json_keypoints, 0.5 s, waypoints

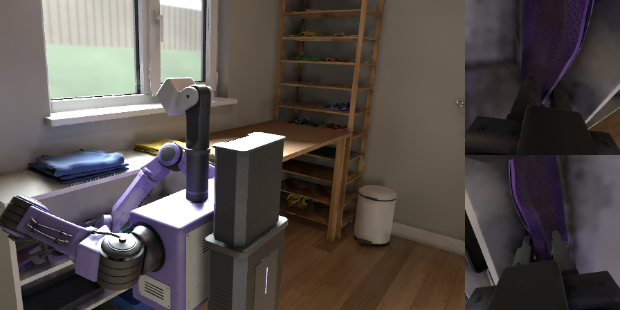R 672 -35 531, 84 14 -52, 53 -4 85, 30. L 683 111 532, 84 14 -52, -53 4 -85, 30. Base. Camera -541 738 1243, 53 -81 -25, -83 -56 3
{"right": {"points": [570.4, -51.5, 592.9, 658.6, -33.7, 509.7, 684.8, -35.7, 551.9]}, "left": {"points": [582.0, 94.0, 593.8, 670.2, 112.1, 510.7, 696.3, 109.9, 552.8]}, "base": [0.0, 0.0, 0.000]}

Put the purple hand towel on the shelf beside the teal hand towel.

{"right": {"points": [563.2, -53.3, 601.6, 648.0, -35.2, 515.0, 675.8, -37.4, 556.1]}, "left": {"points": [573.6, 92.5, 601.9, 659.1, 110.9, 516.2, 686.6, 108.6, 557.3]}, "base": [-0.1, 0.0, 0.000]}
